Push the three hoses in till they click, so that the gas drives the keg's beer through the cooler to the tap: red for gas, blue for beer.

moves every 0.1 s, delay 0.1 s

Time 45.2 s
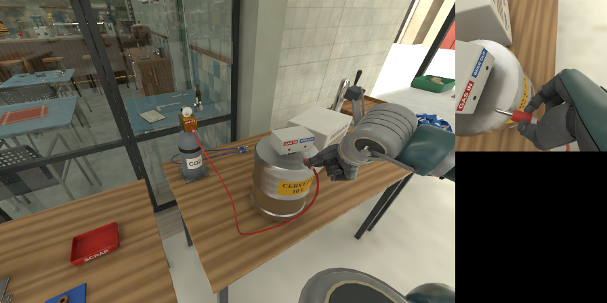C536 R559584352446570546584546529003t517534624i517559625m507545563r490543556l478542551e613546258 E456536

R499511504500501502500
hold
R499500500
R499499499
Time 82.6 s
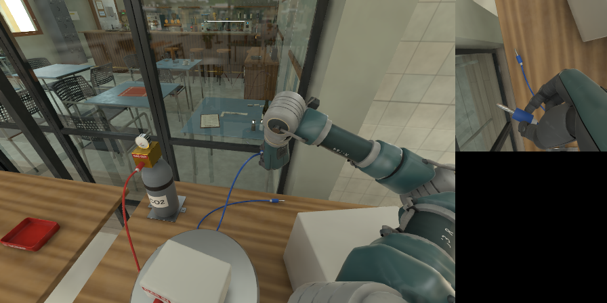C536 R530589374468554578547581463004t516534624i516560625m506545563r490543556l478542551e598566309 E456536

B490510495
B482519491
B475527487
B468533484
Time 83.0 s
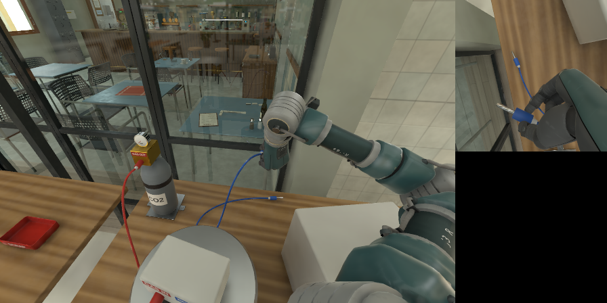C536 R530589373468554578547580463004t516534624i516560625m506545563r490543556l478542551e598566304 E456536

B463539481
B458544479
B455547477
R500499498500499500500 B453549476
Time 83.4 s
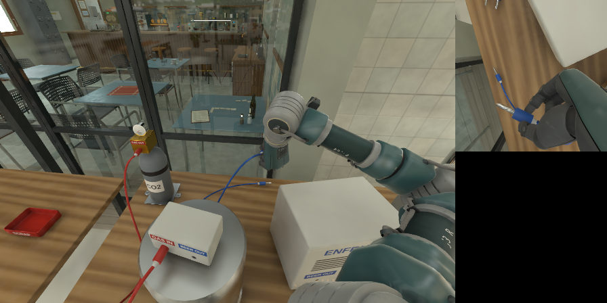C536 R530589373468554578546581463004t516534624i516560625m506545563r490543556l478542551e598566308 E456536

B452551475
R500500499 B452551475
B453550476
B456547477
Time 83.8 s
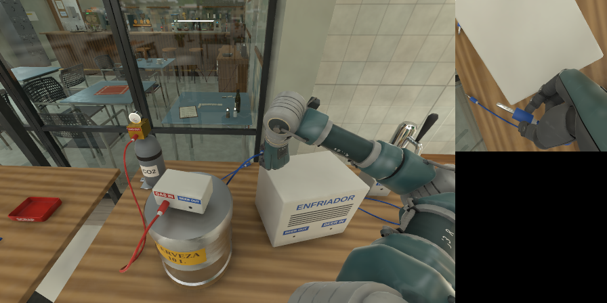C536 R530589373467554578547581464004t516534624i516560625m506545563r490543556l478542551e599566304 E456536

Rt503513496i501488496 B459544479
B464539481
B469533484
B475526487
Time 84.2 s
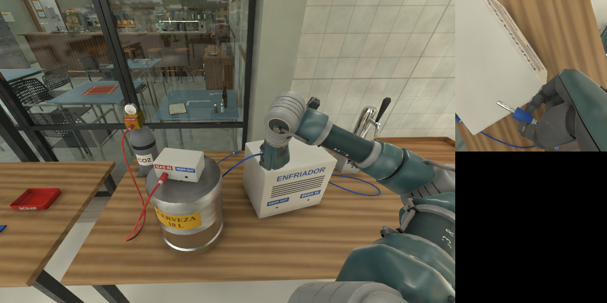C536 R530589374467554578547581464004t516534624i516560625m506545563r490543556l478542551e598566307 E456536

B482518491
B489511495
hold
hold
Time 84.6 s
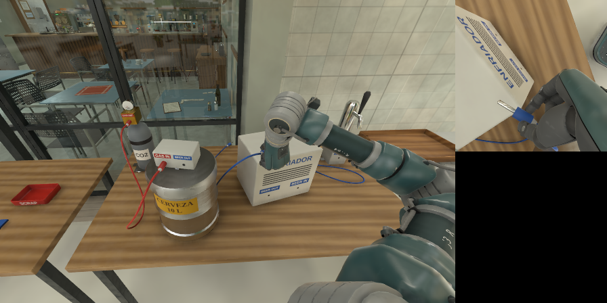C535 R530589374467554578547581464004t516534624i516560625m506545563r490543556l478542551e598566309 E456536

hold
R498499499
hold
hold
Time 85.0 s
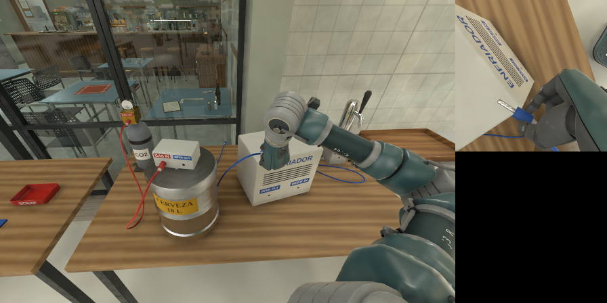C536 R530589373467554578547581464004t517534624i516560625m506545563r490543556l478542551e598566308 E456536

hold
hold
R508504492499497498500t501513495
R517509485498494495500
